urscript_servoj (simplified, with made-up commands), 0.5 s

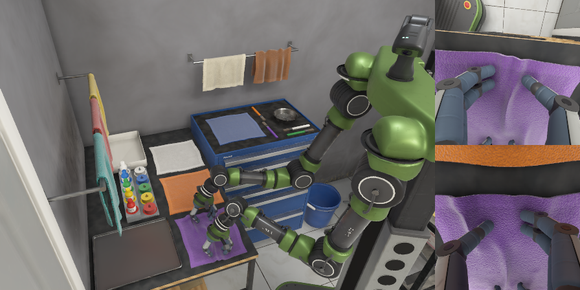R joints -15 15 84 13 -61 160, 606 -57 19, 1 0 -100, -84 -54 0, 38, tips 0 -29 145, 12 27 146, -12 26 146. L joints -22 3 100 -31 -77 -128, 516 105 19, 0 0 -100, 87 49 0, 39, tips 0 30 146, 12 -26 146, -12 -26 146. Torso joints 713. Base. Camera 386 894 1104, 14 -81 -58, -99 -17 0
right: servoj([-0.2666, 0.2690, 1.4673, 0.2194, -1.0661, 2.7927])
right: rq_move(177)
right: set_thumb([0.000, -0.029, 0.145])
right: set_index([0.012, 0.027, 0.146])
right: set_middle([-0.012, 0.026, 0.146])
left: servoj([-0.3878, 0.0584, 1.7370, -0.5480, -1.3498, -2.2375])
left: rq_move(176)
left: set_thumb([0.000, 0.030, 0.146])
left: set_index([0.012, -0.026, 0.146])
left: set_middle([-0.012, -0.026, 0.146])
set_torso([0.713])
set_base([0.000, 0.000, 0.0000])

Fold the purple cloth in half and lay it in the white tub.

right: servoj([-0.2663, 0.2677, 1.4634, 0.2196, -1.0640, 2.7918])
right: rq_move(245)
right: set_thumb([0.000, -0.011, 0.142])
right: set_index([0.012, 0.012, 0.144])
right: set_middle([-0.012, 0.012, 0.143])
left: servoj([-0.3886, 0.0570, 1.7328, -0.5478, -1.3472, -2.2348])
left: rq_move(247)
left: set_thumb([0.000, 0.011, 0.141])
left: set_index([0.012, -0.012, 0.143])
left: set_middle([-0.012, -0.012, 0.143])
set_base([0.000, 0.000, 0.0001])
